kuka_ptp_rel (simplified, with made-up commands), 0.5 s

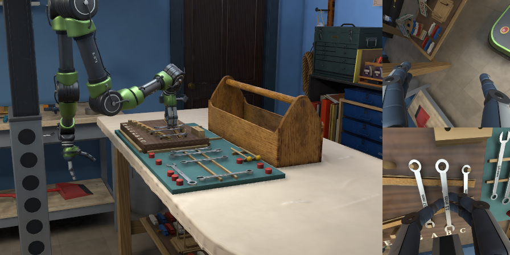R joints -20 10 99 32 -95 117, 491 -23 1057, 0 -10 -99, 0 -99 10, 5, tips 0 -11 145, 12 11 147, -12 11 146. L joints 87 -5 59 -3 -71 -63, 161 451 744, 54 2 -84, -74 -47 -49, 126, tips 0 75 145, 12 -74 147, -12 -74 147. Torso joints 833. Base. Camera -150 -1919 1528, 35 91 -23, 93 -36 0

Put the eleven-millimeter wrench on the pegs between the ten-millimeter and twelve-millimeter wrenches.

R: PTP_REL {A1 -0.63, A2 -1.53, A3 -0.13, A4 -1.08, A5 3.24, A6 -0.82}
R: GRIP(0.0)
